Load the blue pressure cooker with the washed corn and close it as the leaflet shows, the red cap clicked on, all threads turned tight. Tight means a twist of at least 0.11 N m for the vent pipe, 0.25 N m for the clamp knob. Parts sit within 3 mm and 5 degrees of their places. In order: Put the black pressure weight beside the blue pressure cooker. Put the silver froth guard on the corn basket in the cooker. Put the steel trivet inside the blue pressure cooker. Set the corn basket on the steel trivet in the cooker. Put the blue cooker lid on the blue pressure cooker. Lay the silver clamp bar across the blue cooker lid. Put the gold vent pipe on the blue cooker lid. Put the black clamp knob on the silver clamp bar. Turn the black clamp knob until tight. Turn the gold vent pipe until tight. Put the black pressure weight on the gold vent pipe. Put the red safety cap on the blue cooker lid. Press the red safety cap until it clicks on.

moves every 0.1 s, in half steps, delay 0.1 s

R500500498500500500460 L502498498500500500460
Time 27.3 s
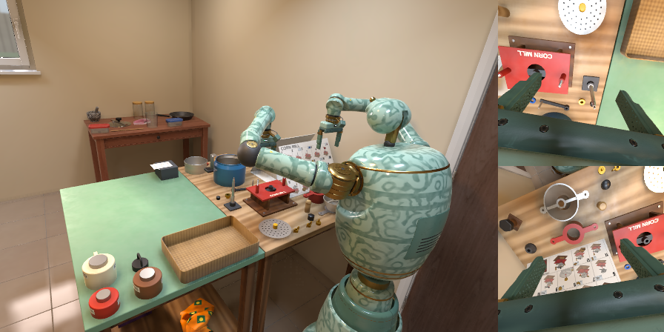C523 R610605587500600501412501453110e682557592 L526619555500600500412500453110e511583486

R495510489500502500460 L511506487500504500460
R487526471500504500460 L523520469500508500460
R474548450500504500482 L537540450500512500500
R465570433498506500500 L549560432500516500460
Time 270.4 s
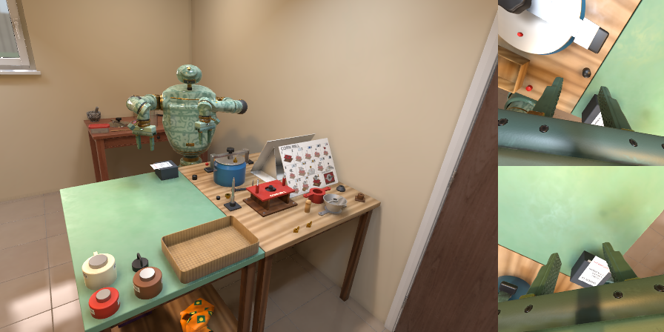C523 R375630608500600500402500520062e342584673 L445632646501600500439500421052e496584699

L439582509500460502500
L453582507500470500500
L470582503498482500500
L484582502498490500500
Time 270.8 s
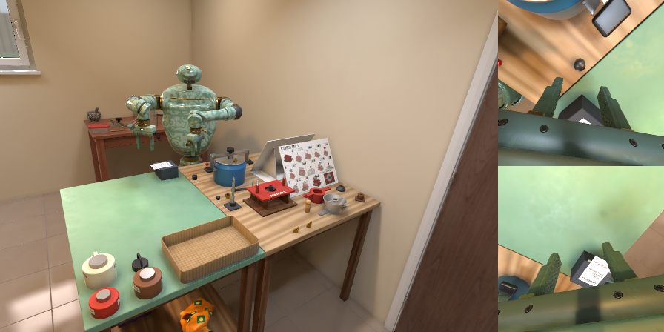C523 R375630608500600500402500520062e342584673 L433651648500600500462500407052e489592695

L494580503
L498576502
L500558502
L502536502
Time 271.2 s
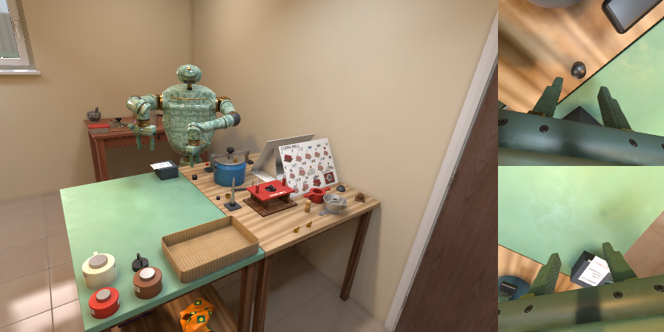C523 R375630608500600500402500520062e342584673 L431668648500600500465500406052e487603695

L502516502
hold
hold
L496516502
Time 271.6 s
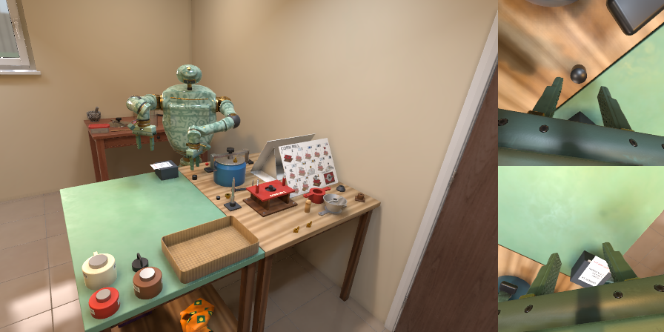C523 R375630608500600500402500520062e342584673 L432672648500600500465500406052e487606695

L495534507
L495548509
L497554506e492526503
L498552504
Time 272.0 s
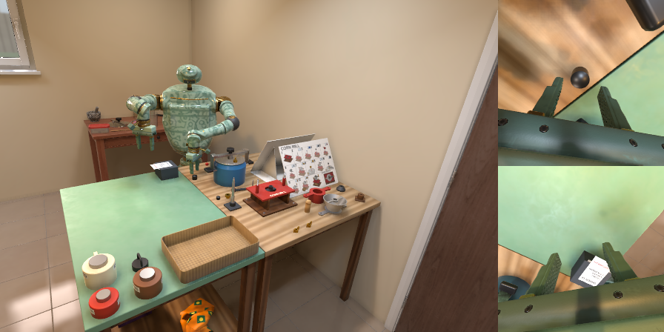C523 R375630608500600500402500520062e342584673 L431678649500600500465500406052e486610695

L498544502
L500532500
L500522502
hold
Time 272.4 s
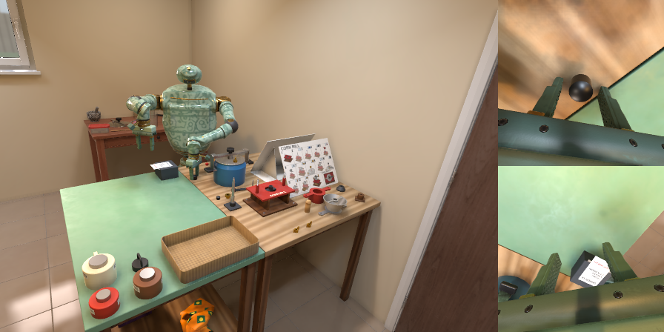C523 R375630608500600500402500520062e342584673 L430689649500600500465500406052e483616696

L500502502
hold
L500498500500500500460
L500498500500500500460
L500498502500500500460
